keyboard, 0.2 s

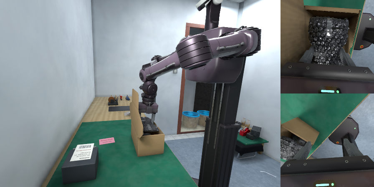R 86 258 904, 6 97 -22, 57 15 81, 92. L 39 300 692, -7 99 8, 98 5 20, 69. Base. Camera 442, 0 18 98, 100 -3 0

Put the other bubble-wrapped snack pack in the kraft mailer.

L> f26 x1
